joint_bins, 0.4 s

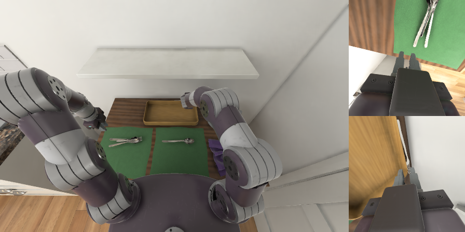R joints -17 20 48 70 -92 21 15, 620 -100 80, 70 -16 -70, 70 0 71, 18. L joints 33 24 -1 118 8 33 -129, 391 381 110, 13 0 -99, -99 0 -13, 18. Torso joints 658. Base. Head 0 52. Camera 18 1 687, 61 0 -79, 0 -100 0

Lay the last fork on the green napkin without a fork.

131 165 108 100 134 128 117 50 128 128 128 128 128 128 128 49 128 128 128 128 128 128
